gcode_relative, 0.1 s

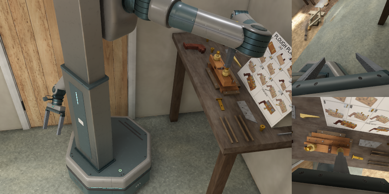R 436 -459 950, 1 -1 -100, -57 -82 0, 0. L -257 252 390, -55 -31 -77, -17 95 -26, 128. Base. Camera -753 -1030 1845, 53 51 -67, 71 -70 3

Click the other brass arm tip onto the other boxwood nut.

T1 G91 G1 X0.5 Y-0.5 Z4.6 A0.2 B0.1 C-0.1 S40.0
